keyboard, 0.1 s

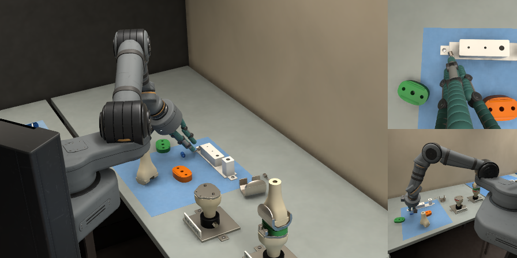R -68 1040 1857, 43 82 37, 88 -29 -38, 17. Base. Camera 1081, -3 47 88, 100 5 0

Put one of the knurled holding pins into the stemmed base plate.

> d1 f2 w1 e2
